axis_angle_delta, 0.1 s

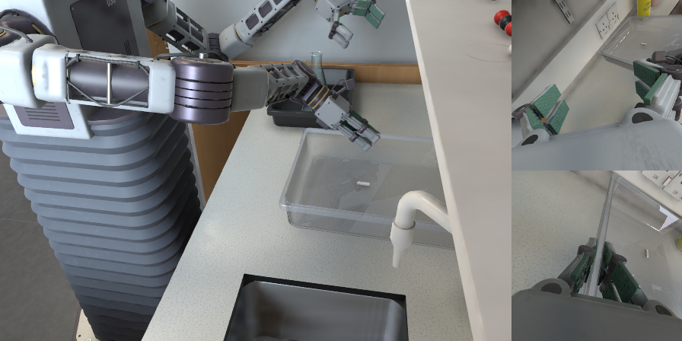R 684 118 64, 79 -14 -60, -5 -99 16, 11. L 657 311 268, 72 -49 -49, -63 -76 -17, 112. Camera 646 -818 647, -22 78 -59, 97 22 -7

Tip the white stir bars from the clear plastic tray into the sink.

right position: -1.6 -0.1 2.1; rotation: -0.80 -0.01 -0.60 0.6; gripper: 0.0
left position: -0.1 0.0 0.0; rotation: 0.92 -0.39 -0.05 0.1
